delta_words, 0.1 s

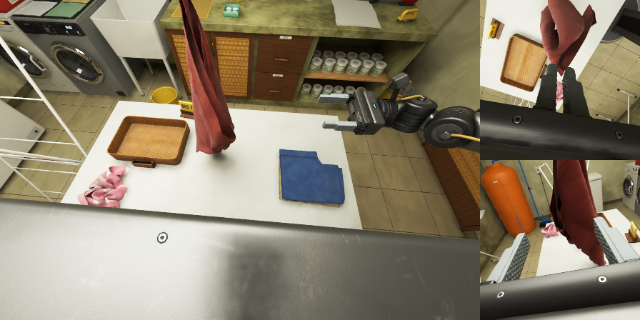R 225 346 329, -100 3 8, 8 0 100, 80. L -102 114 405, 0 100 0, 10 0 -100, 9. Base. Head 5 62. Camera 816, 0 88 47, 100 0 0

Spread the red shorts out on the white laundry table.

R right 0 L up 1 close 4 B500500500 E500500
